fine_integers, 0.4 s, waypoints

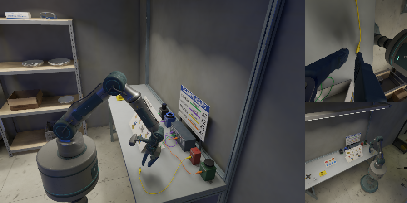R 484 -29 77, -29 8 -95, -95 13 30, 21. Base. Camera 480 -969 957, 4 90 -43, 100 -3 3
48398,-2905,7657,19314,-22278,-3780,2137,0,0,0

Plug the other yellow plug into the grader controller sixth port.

47122,-2871,6150,19953,-21357,-4118,2137,-4,52,1
